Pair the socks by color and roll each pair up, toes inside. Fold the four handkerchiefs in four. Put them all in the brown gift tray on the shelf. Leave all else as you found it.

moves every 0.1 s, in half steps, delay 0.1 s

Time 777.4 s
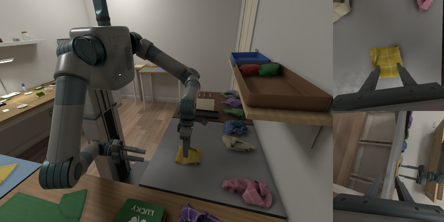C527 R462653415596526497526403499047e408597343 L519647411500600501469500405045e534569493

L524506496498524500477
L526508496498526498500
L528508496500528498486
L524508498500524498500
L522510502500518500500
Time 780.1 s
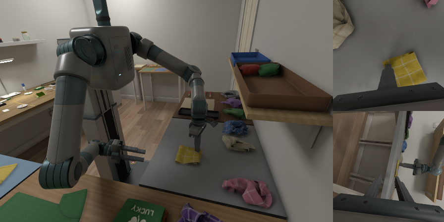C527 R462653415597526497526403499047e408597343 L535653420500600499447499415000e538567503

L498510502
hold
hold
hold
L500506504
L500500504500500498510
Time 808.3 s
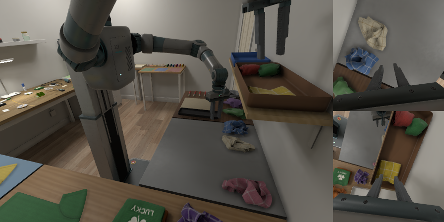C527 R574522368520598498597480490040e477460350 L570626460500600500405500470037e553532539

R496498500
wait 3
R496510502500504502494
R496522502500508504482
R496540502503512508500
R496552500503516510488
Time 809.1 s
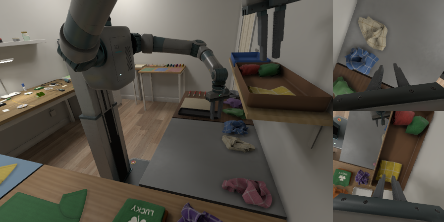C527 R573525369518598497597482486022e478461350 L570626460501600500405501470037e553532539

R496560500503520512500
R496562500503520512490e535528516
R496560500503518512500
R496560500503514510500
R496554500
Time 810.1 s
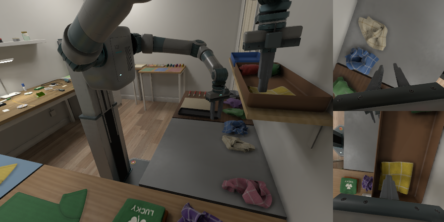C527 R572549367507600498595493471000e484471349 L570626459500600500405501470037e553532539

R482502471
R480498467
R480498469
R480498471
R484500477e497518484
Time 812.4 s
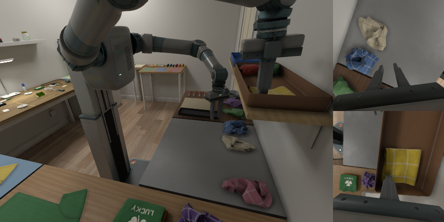C527 R567552357508600498595492471000e479475341 L570626460501600500405501470037e553532539

R498504500
R498496500500500502510
R498480500500500502507
R498462504498502500510
R499440512
R498426522498500494508
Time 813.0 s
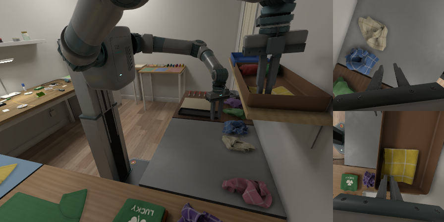C527 R568547357507600498595493470010e479473342 L570626459500600500405500470037e553532539

R500418528497500492500
R500416532497500490509
R500416532497500490500e498456526
R502420532497500492503e496460526
R500432526497500492500
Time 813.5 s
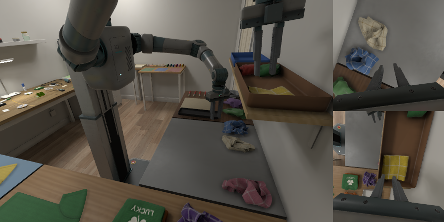C527 R568529363513599496594486470030e475463346 L570626459500600500405500470037e553532539

R499450520
R499472512
hold
R498496502
hold
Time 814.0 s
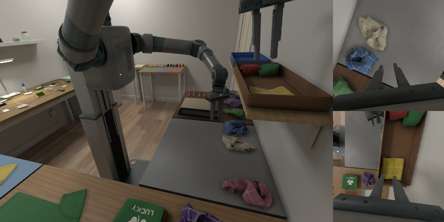C527 R569523366515599495594484470030e475460348 L570626459500600500405500470037e553532539

hold
R486496505 L500500502
R473494508500500500505 L502504502
R449492516 L506508502
R427490521500498502504 L508512501
R410492527502498502500e446484470 L512516503500502500500
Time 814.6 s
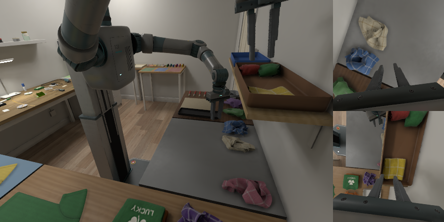C527 R563522367515599495594484470039e469458345 L571627459500600500405500470037e553533539

R402500531506498504500e441490466 L514518505
R406520531512500505500e445506458 L516520505500502498500
R414542528519500507504e454526451 L516520505500502498500
R424566526525498508500e460546443 L516520503
R429580523531498508500e462560439 L516520503500502500500
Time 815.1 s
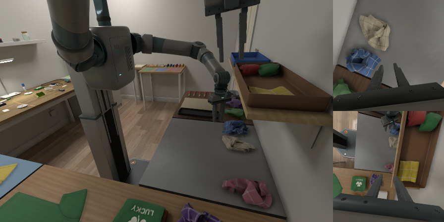C527 R544526373513599502595488470043e456460334 L574632460501600500404501471037e552536537

R433586523532498506500 L516520503
R437588523534498504503 L516520503500502498500
R443590522536498499500 L514518503500504498500
R451592520538498495500 L514518503
R461594517540498493500e450594445 L516518503
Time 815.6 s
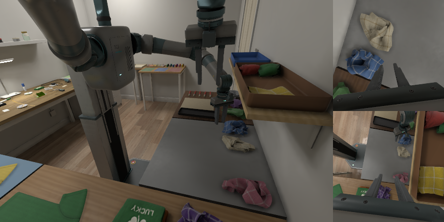C527 R530546378510596527595498470046e445478320 L578636461501600500404501473037e552538536

R465594517539498489503 L516520505500502498500
R469596516539500489500 L516520505
R469596516541500487500 L514520505
R471596516541500487500 L514518505500502500500
R473594514541500487500 L514516505500502500497
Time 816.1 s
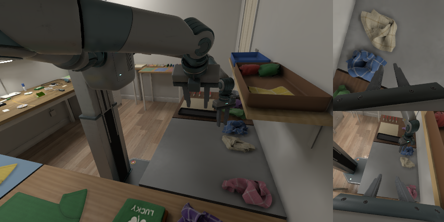C527 R523568381517582555596500471049e433500310 L582641461502600500403502474037e551541534

R477592514539500487500e467588484 L512512503
R481590513539502487503e475586490 L508508503500502498500
R485590513539502487500e484582495
R485590513541500487500
R487588513541500487500
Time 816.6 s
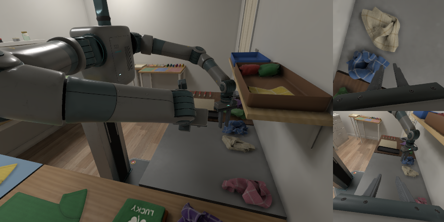C527 R519586383523562575596500471052e427515308 L584643461502600501403502476034e551542533

R489586513539500485503
R489582513537500487500
R489574513533500488500
R491556511525502490500
R495538508518502493500
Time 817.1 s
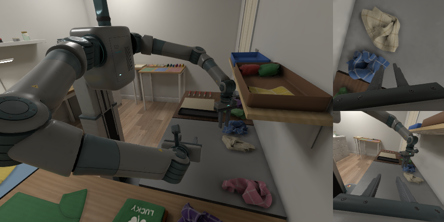C527 R516606385527534590596500471055e428536310 L584644461502600501403502476034e551542533

R496518506
hold
hold
R498498502500500500500
hold
hold
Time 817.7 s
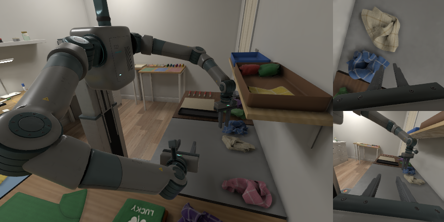C527 R516611386529526592595499470055e428543311 L584644461502600501403502476034e551542533

hold
hold
R500498504
hold
R500498504
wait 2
L498506502
L498514502
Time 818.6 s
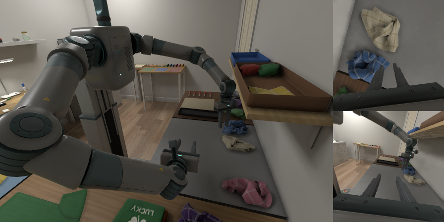C527 R516611386529526592595499470055e429543311 L584644461502600501403502476034e551543533

L498526502
L500532502
L500534502
L500530502
L500524502
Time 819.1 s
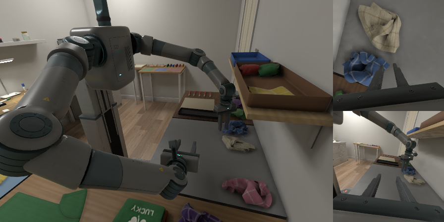C527 R516611386529526592595499470055e429543311 L584650461502600501403502476034e550547531

L498516502
L498508502
hold
hold
hold
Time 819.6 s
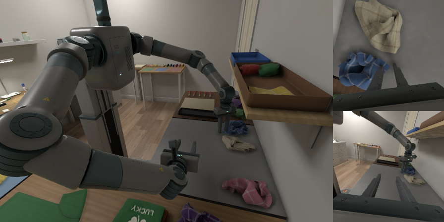C527 R516611386529526592595499470055e429543311 L584653461502600501403502476034e550548531

hold
L500500502
L500502502
L498506502
L498506502
L498508502
L498506502
hold
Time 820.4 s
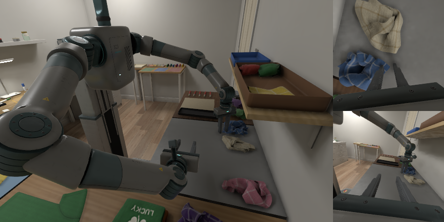C527 R516611387529526592596499470055e429543311 L585653461503600501403503476034e550549530

hold
L498506502498502500494
L500506504
L502504504500502500495
L504504506
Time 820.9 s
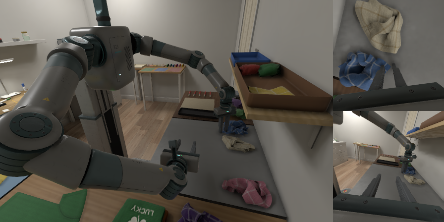C527 R516611386529526592596499470055e429543311 L585653461503600500403503476023e550549531

L504504506500500500492
L504504506500500498500
L504506506500500498497
L504504506502500496500
L504504506502500496496
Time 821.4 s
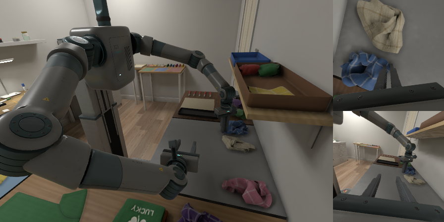C527 R516611386529526592595499470055e429543311 L586653462504600501403504477012e550549530

L506504506
L506504506500500498495
L506504506500500498500
L504504506
hold
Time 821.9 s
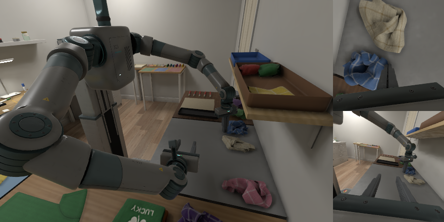C527 R516611386529526592595499470055e429543311 L588653462506600501403506476002e550548530

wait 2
L496498504500500502500
L492490505498500504500
L482476507498500506500
L473460510499500508500
L459450515498500506500
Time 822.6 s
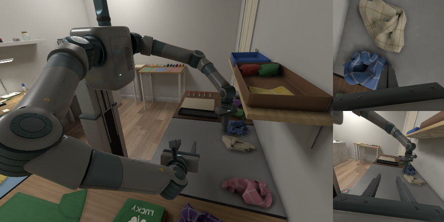C527 R516611386529526592596499470055e429543311 L586651463504600501403504476002e550547533

L447450518498500506500
L437452519
L435452521
L435452519
L437450517
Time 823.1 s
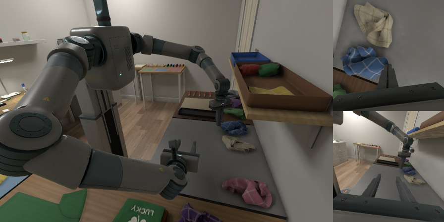C527 R516611386529526592595499470055e429543311 L574641466501600500403501476002e551540543

L443444510
L448440506
L454434501
L456432497
L459428493e506458500
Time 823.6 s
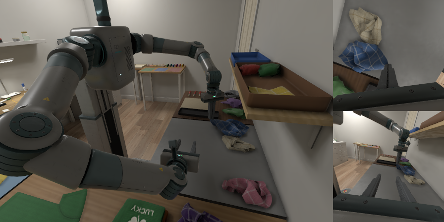C527 R516611386529526592596499470055e429543311 L563628467501600500403501476002e551533548

L459428493
L461428493
L459428493
L461428493
L461428491500502502500
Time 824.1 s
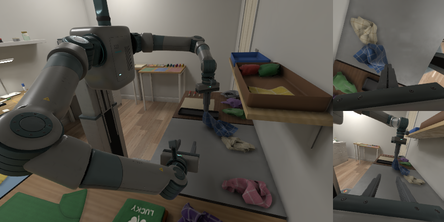C527 R516611386529526592596499470055e429543311 L554612465501600500403501476002e552524548

L463428485500504502500
L465430480500508502500
L468430474500510500500
L468430472500512500500e504454468
Re510500501 L470430470500514500500
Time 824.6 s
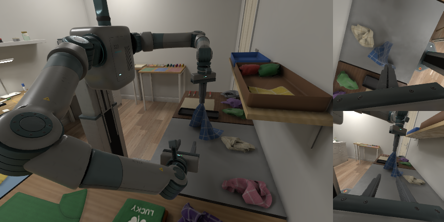C527 R516611386529526592596499470055e429543311 L547596461501600500402501481002e553515544

L470430470500514500500
L470428470500514500500
R498500504 L468432472500514500500
L470432468500516500500
L469436464500516502500
